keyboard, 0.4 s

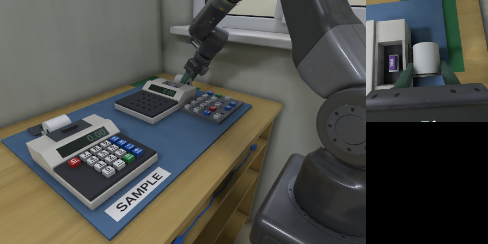R 19 316 890, -44 84 32, 59 0 81, 55. Base. Camera 377, 1 50 86, 100 -1 0

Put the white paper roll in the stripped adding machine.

> d1 f2 z10
